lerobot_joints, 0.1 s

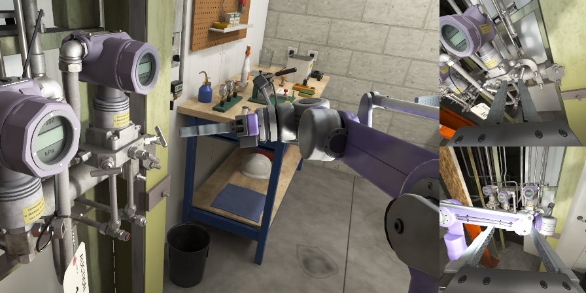R joints 35 -32 68 80 106 90, 249 -74 1368, 29 94 -20, 94 -32 -15, 80. L joints -21 8 95 101 -84 71, 524 223 1232, 42 88 -23, 79 -48 -38, 23. Torso joints 309. Camera -60 426 1495, 82 -39 -42, -38 -92 10
{"right_j1.pos": 34.5, "right_j2.pos": -31.8, "right_j3.pos": 67.7, "right_j4.pos": 79.9, "right_j5.pos": 106.2, "right_j6.pos": 89.9, "right_grip.pos": 100, "left_j1.pos": -20.6, "left_j2.pos": 7.5, "left_j3.pos": 95.5, "left_j4.pos": 100.6, "left_j5.pos": -84.0, "left_j6.pos": 71.3, "left_grip.pos": 28, "t1.pos": 309.4}

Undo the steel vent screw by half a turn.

{"right_j1.pos": 34.5, "right_j2.pos": -31.7, "right_j3.pos": 67.7, "right_j4.pos": 79.9, "right_j5.pos": 106.2, "right_j6.pos": 89.9, "right_grip.pos": 100, "left_j1.pos": -19.6, "left_j2.pos": 15.7, "left_j3.pos": 89.7, "left_j4.pos": 103.9, "left_j5.pos": -88.2, "left_j6.pos": 53.9, "left_grip.pos": 28, "t1.pos": 309.4}
